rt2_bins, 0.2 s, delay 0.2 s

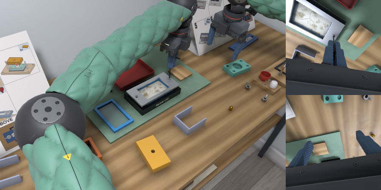R 718 -489 138, 0 0 -100, -100 -1 0, 100. L 773 -298 120, -1 0 -100, 31 -95 0, 4. Base. Camera 302 246 667, 53 -48 -70, -63 -78 6

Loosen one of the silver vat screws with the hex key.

0 128 128 128 128 128 128 22 128 127 128 130 127 166 255 128 128 128
